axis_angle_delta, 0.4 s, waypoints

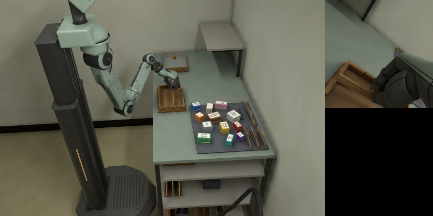R 458 324 81, 6 -5 -100, 99 -10 7, 0, tips 19 47 148, 31 63 150, 8 66 150, -14 52 68. Base. Camera 359 -1313 1178, 1 79 -61, 100 -5 -5

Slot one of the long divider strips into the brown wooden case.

position: 0.0 0.0 -0.3; thumb: 0.2 1.4 -0.5; index: -0.2 -0.8 -0.3; middle: -0.1 -0.6 -0.3; ring: 0.0 0.0 0.0
base: 0.0 0.0 0.0
